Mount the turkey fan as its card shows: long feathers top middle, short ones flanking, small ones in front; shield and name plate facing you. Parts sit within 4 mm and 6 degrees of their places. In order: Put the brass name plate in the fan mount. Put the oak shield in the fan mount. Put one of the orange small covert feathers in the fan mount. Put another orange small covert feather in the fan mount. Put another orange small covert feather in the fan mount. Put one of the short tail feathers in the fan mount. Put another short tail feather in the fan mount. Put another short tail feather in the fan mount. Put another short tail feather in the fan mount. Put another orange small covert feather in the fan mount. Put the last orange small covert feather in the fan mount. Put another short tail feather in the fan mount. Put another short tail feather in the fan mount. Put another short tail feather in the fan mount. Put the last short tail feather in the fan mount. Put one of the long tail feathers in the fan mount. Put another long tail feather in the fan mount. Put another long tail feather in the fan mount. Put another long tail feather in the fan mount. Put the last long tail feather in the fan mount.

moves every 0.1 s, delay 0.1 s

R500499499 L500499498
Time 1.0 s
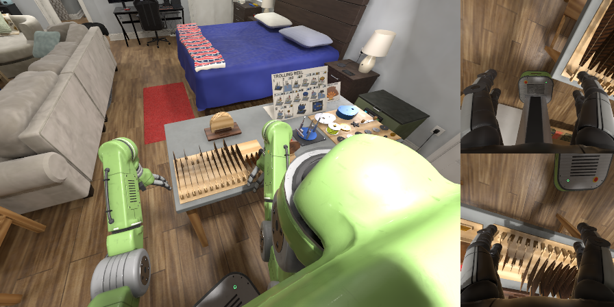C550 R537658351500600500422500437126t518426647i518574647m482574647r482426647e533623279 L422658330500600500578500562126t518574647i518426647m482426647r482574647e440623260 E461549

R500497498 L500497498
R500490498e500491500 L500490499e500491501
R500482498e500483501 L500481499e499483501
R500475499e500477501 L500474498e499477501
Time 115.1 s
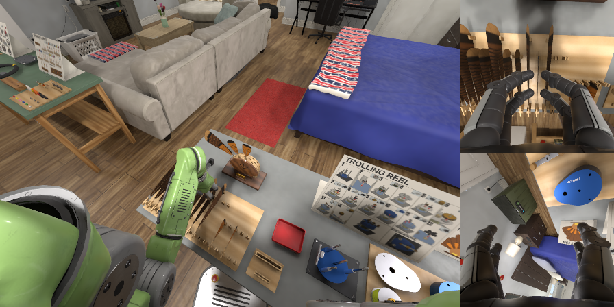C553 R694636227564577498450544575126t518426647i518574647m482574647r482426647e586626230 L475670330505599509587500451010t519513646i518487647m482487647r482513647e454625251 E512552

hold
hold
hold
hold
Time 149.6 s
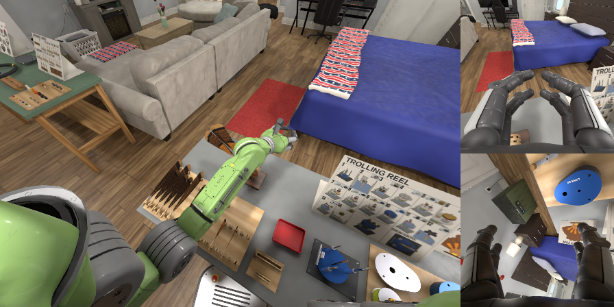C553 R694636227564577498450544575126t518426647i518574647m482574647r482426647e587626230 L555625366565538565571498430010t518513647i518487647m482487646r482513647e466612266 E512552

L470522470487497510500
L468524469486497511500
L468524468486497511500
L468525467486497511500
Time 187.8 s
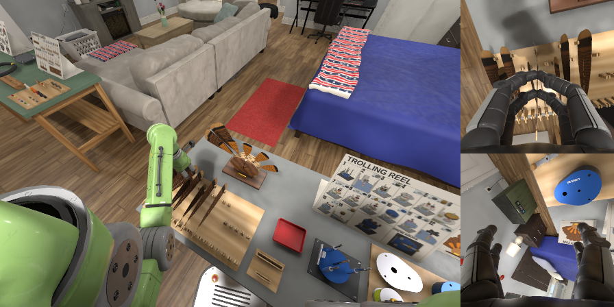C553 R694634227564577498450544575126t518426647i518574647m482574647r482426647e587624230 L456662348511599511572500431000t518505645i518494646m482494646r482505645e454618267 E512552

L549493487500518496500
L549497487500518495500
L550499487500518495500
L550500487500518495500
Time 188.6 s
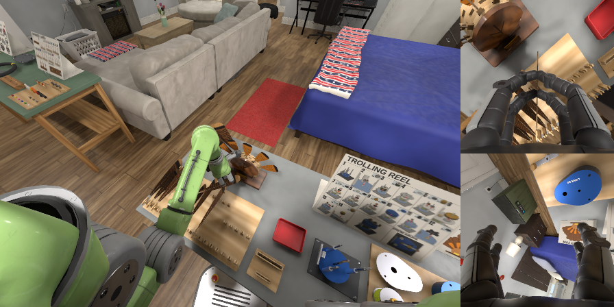C553 R694634227564577498450544575126t518426647i518574647m482574647r482426647e587624230 L500659337525597502527495404000t518505645i518494646m482494646r482505645e459616265 E512552

L550501486500517495500
L550501487500518495500
L550501487501518495500
L550501486501518495500
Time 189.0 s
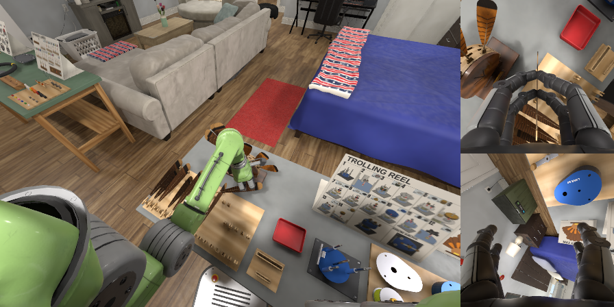C553 R694634227564577498450544575126t518426647i518574647m482574647r482426647e587624230 L522659332530595496501495400000t518505645i518494646m482494646r482505645e465616269 E512552

L550501486501518495500
L549500487501517495500
L548500487501517496500
L543500488501515496500m500543463r500459466
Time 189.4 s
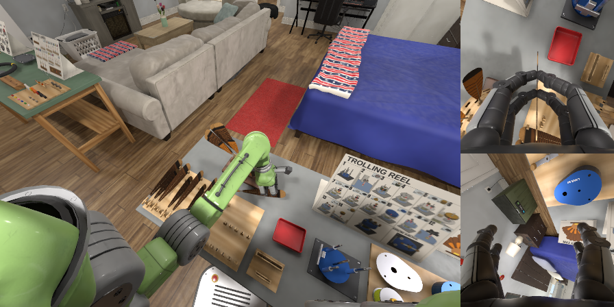C553 R694634227564577498450544575126t518426647i518574647m482574647r482426647e587624230 L543660326533594488475497403000t518505645i518494646m482494646r482505645e474616275 E512552

L537500490501513496500
L530500492500510496500
L524500493500508497500
L518500494501507498500
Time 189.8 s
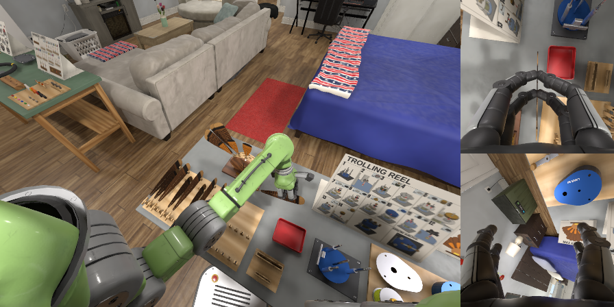C553 R694634227564577498450544575126t518426647i518574647m482574647r482426647e586624230 L560660321534592482457499410000t518505645i518494646m482495645r482505645e483614279 E512552

L512500496501505498500
L506499498
hold
hold
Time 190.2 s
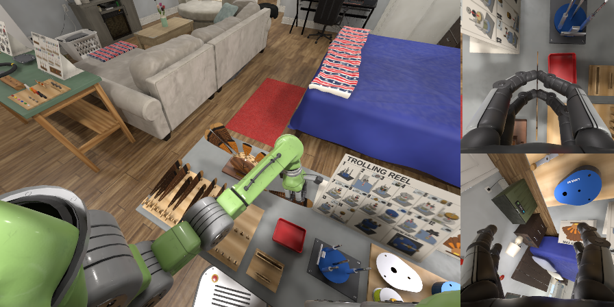C553 R694634227564577498450544575126t518426647i518574647m482574647r482426647e586624230 L566660320535592480450500413000t518505645i518494646m482495645r482505645e487613281 E512552

hold
hold
L504501508
L510503519500501499500
L514504527499501499500
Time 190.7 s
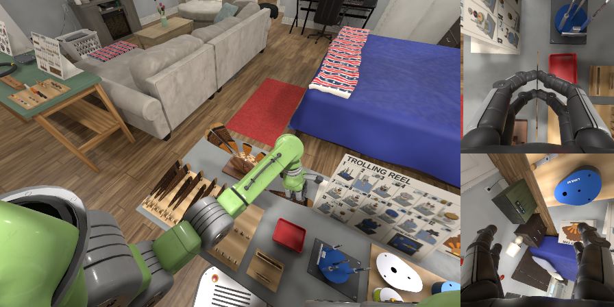C553 R694634227564577498450544575126t518426647i518574647m482574647r482426647e586624230 L567660321535592480450501413000t518505645i518494646m482495645r482505645e488613282 E512552

L516504531
L515503531500500499500
L512502528
L508500525501500499500
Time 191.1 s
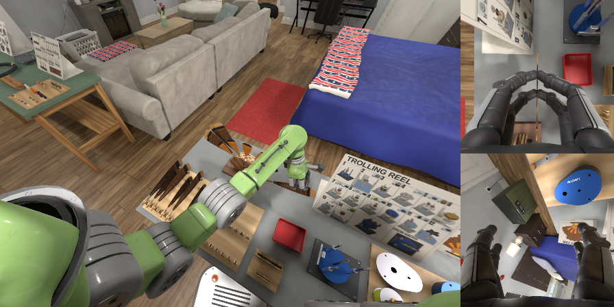C553 R694634227564577498450544575126t518426647i518574647m482574647r482426647e586624230 L573663333535591478449499414000t519505645i518494646m482495645r482505645e496607293 E512552

L505498522
L503497519
L500497516
L496498514501500500500
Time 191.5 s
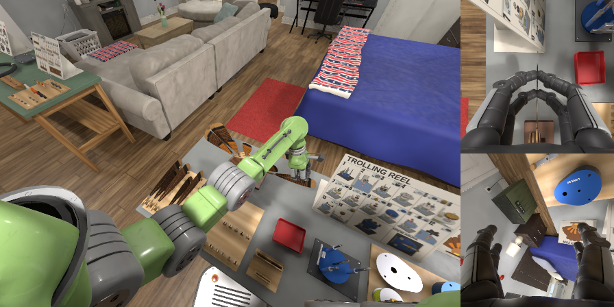C553 R694634227564577498450544575126t518426647i518574647m482574647r482426647e586624230 L577663343536591478449500414000t519505645i518494646m482495645r482505645e501601301 E512552

L494499511
L492500507
L491502504
L491502502
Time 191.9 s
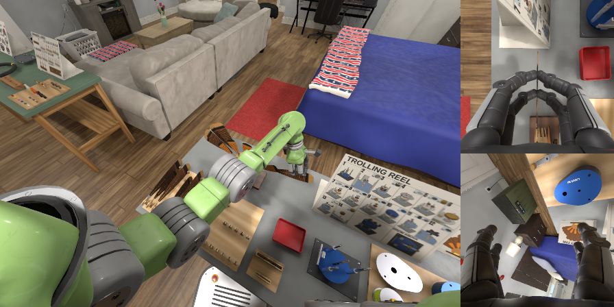C553 R694634227564577498450544575126t518426647i518574647m482574647r482426647e586624230 L575663348536591479449500414000t519505645i518494646m482495645r482505645e501599304 E512552

L493501501
L495500500
hold
hold
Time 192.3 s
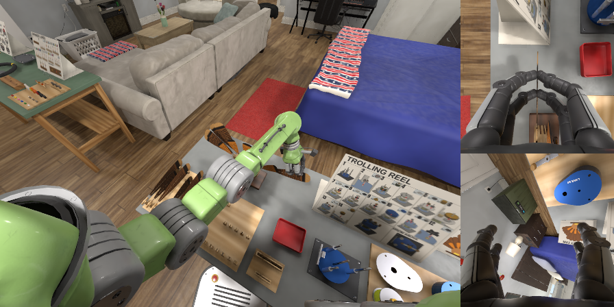C553 R694634227564577498450544575126t518426647i518574647m482574647r482426647e586624230 L573664350536591479449500414000t519505645i518494646m482495645r482505645e500600304 E512552

hold
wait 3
L498499498
hold
hold
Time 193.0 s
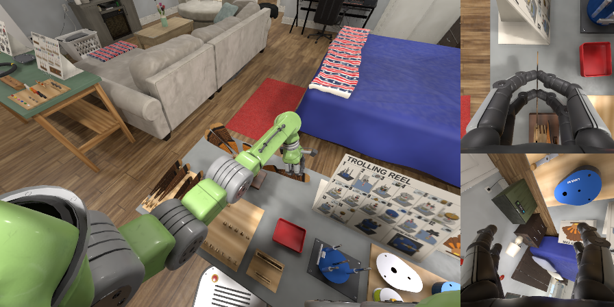C553 R694634227564577498450544575126t518426647i518574647m482574647r482426647e586624230 L572664349536591479449500414000t519505645i518494646m482495645r482505645e499600304 E512552

hold
L498499500
L497500501501501500500
L495500502r500459467
L494501502
L493501502
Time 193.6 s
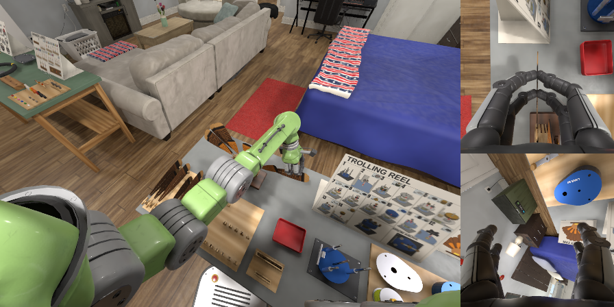C553 R694634227564577498450544575126t518426647i518574647m482574647r482426647e586624230 L572664350535591479448501415000t519505645i518494646m482495645r482505645e499600304 E512552

L492502502
L493501502
hold
hold
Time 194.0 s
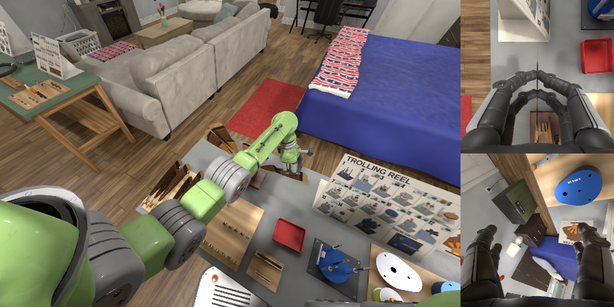C553 R694634227564577498450543575126t518426647i518574647m482574647r482426647e586624230 L570664351536591479448501415000t519505645i518494646m482495645r482505645e498601305 E512552

hold
L497501500
L499500498
L501499497
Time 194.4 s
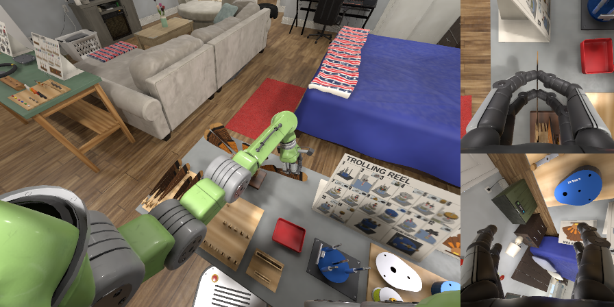C553 R693634227564577498450544575126t518426647i518574647m482574647r482426647e586624230 L570664351536591479448501415000t519505645i518494646m482495645r482505645e498601305 E512552

L503497496
L504497496
L503497496
hold
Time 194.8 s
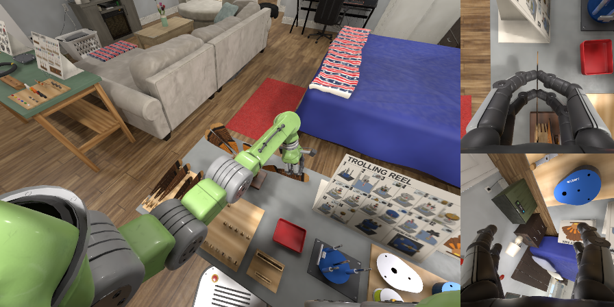C553 R694634227564577498450544575126t518426647i518574647m482574647r482426647e586624230 L572664350535591479448501415000t519505645i518494646m482495645r482505645e500600304 E512552

hold
hold
hold
hold
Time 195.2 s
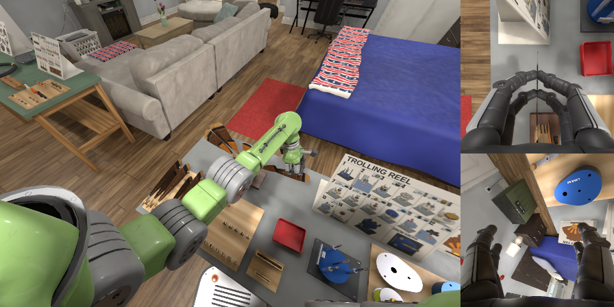C553 R694634227564577498450544575126t518426647i518574647m482574647r482426647e586624230 L572663350535591479448501415000t519505645i518494646m482495645r482505645e499600304 E512552

hold
hold
L498500499500499499500
L497500500
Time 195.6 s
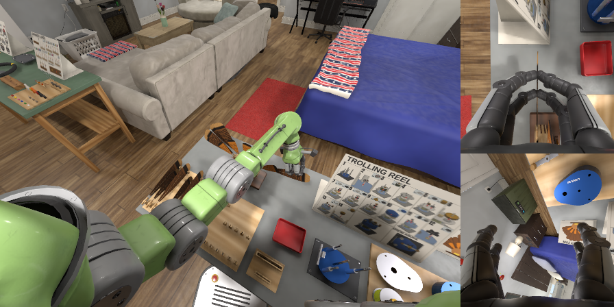C553 R694634227564577498450544575126t518426647i518574647m482574647r482426647e586624230 L572664350536591479448501415000t519505645i518494646m482495645r482505645e500600304 E512552

L495500501
L495500502
L493502502
L492502503
